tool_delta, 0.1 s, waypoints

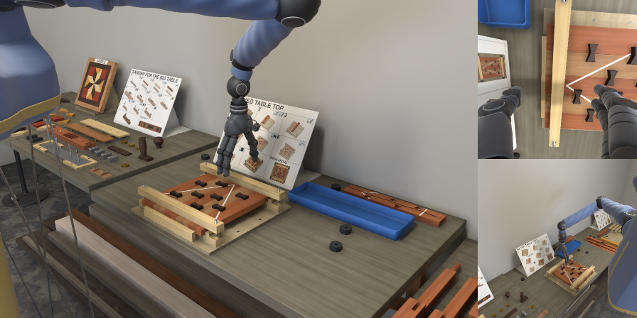R -10 589 1439, -1 100 1, -70 0 -72, 135, tips 0 -79 181, 15 78 182, -15 78 182. Base. Camera 724, -1 37 93, 100 2 0

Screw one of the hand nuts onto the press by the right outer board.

R500500500499501500518t500485495i500512496m500512496 B500500500
